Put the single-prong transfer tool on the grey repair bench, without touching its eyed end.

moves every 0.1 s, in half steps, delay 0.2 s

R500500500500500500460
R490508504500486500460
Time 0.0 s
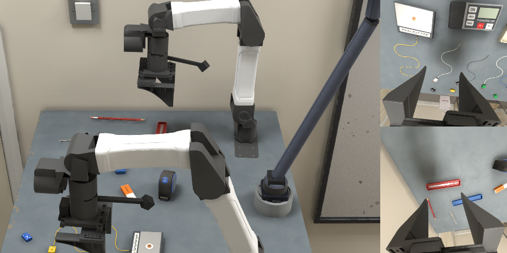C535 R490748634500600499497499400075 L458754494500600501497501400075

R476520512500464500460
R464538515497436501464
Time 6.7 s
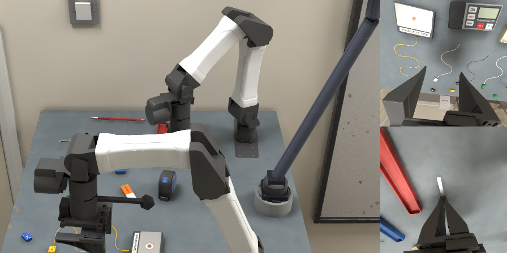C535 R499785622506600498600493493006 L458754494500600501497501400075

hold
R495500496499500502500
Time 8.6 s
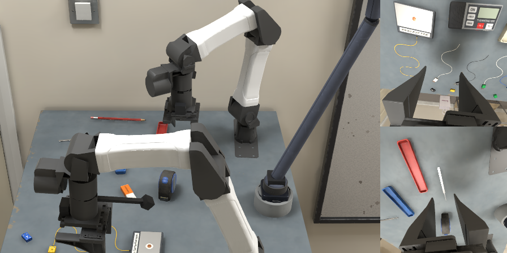C535 R499762622507600497599493492045 L458754494500600501497501400075

hold
hold
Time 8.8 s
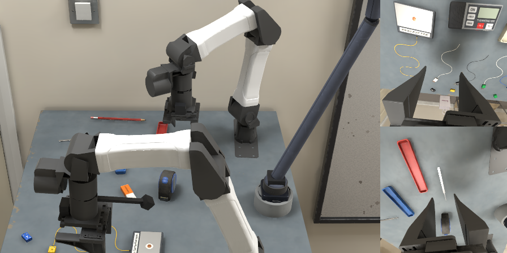C535 R499762622507600497599493492045 L458754494500600501497501400075

hold
hold
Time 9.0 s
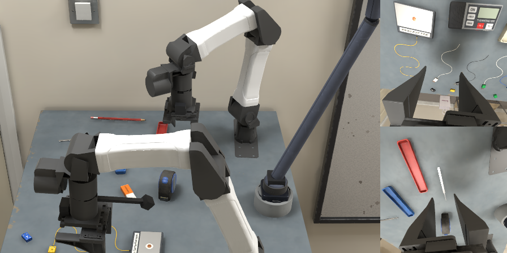C535 R499762622507600497599493492045 L458754494500600501497501400075

done
